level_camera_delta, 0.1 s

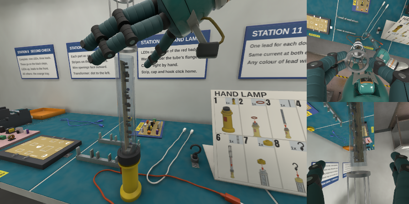R -45 -40 225, -77 50 39, -45 -1 -89, 126, tips 0 -76 145, 12 74 147, -12 74 147. L -56 -250 231, 0 99 12, 100 1 -5, 40, tips 0 28 145, 12 -29 146, -12 -29 146. Base. Camera 284, 0 20 98, 100 0 0

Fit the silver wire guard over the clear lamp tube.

R500500500t500501501i500499500m500500500 L499504500500499500485t500475491i500521493m500521494 B500500500
